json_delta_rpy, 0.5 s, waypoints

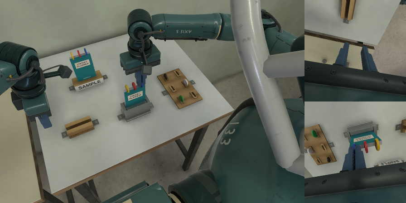R 483 26 960, -1 2 -100, 1 100 2, 4. L 457 327 984, 1 11 -99, -100 1 -1, 30. Base. Camera 53 215 1492, 52 -28 -81, -46 -89 2

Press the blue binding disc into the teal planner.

{"right": {"position": {"x": 0.0, "y": 0.0, "z": -0.5}, "rotation": {"roll": -0.1, "pitch": -0.1, "yaw": 0.0}, "grip": 0.14}, "left": {"position": {"x": 0.2, "y": 0.1, "z": 0.2}}}
